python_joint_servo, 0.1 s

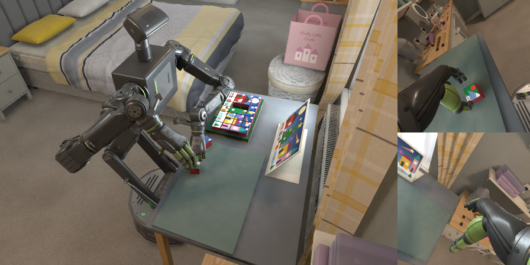R joints 99 93 -59 120 -87 92 -153, 352 -410 1177, 0 -1 -100, 100 0 0, 96, tips 15 -12 123, 21 106 124, 4 106 125, -13 107 122, -28 104 102. L joints 56 11 -90 113 40 -63 28, 288 -134 844, 1 0 -100, -27 96 0, 55, tips 14 -12 124, 24 -82 125, 6 -82 125, -10 -40 66, -22 -39 60. Torso joints 433. Base. Camera 692 -1000 1909, -29 67 -68, 93 36 -4
right.servo_j([1.723, 1.630, -1.021, 2.095, -1.526, 1.603, -2.673])
right.gripper.move(0.096)
right.move_thumb(0.015, -0.012, 0.123)
right.move_index(0.021, 0.106, 0.124)
right.move_middle(0.004, 0.106, 0.125)
right.move_ring(-0.013, 0.107, 0.122)
right.move_little(-0.028, 0.104, 0.102)
left.servo_j([0.984, 0.200, -1.566, 1.970, 0.696, -1.107, 0.494])
left.gripper.move(0.055)
left.move_thumb(0.014, -0.012, 0.124)
left.move_index(0.024, -0.082, 0.125)
left.move_middle(0.006, -0.082, 0.125)
left.move_ring(-0.010, -0.040, 0.066)
left.move_little(-0.022, -0.039, 0.060)
torso.move(0.433)
base.move(0.000, 0.000, 0.000)

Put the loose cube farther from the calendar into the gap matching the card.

right.servo_j([1.722, 1.631, -1.021, 2.095, -1.525, 1.603, -2.673])
left.servo_j([0.955, 0.201, -1.582, 1.941, 0.665, -1.082, 0.491])
left.move_little(-0.022, -0.040, 0.059)
